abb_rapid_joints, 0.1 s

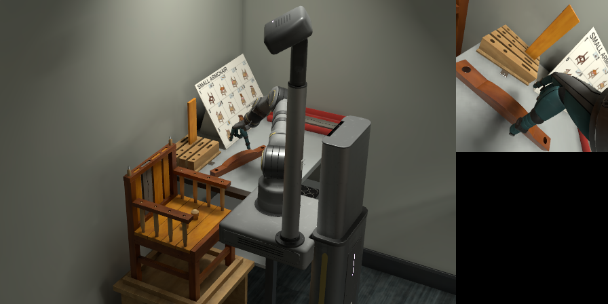R joints 70 61 22 67 15 28 -60, 446 -444 407, 0 -1 -100, 97 -26 0, 60, tips 13 -10 103, 13 88 104, 5 36 64. Torso joints 569. Base. Camera -818 1865 1782, 44 -77 -47, -87 -50 0
MoveAbsJ [69.7,60.6,22.0,67.4,15.4,28.5,-60.1], vmax, fine, tool0;
g_MoveTo 60.0;
Set_thumb [12.7,-10.2,103.2];
Set_index [13.0,88.4,104.1];
Set_middle [5.0,36.3,63.7];
Set_torso [569.1];
Set_base [0.0,0.0,0.0];

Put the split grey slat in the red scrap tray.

MoveAbsJ [67.9,55.9,21.0,75.5,17.6,22.7,-54.2], vmax, fine, tool0;
g_MoveTo 39.8;
Set_thumb [12.7,5.6,104.2];
Set_index [13.0,77.0,105.2];
Set_middle [5.0,36.1,63.4];
Set_base [0.1,0.1,0.0];
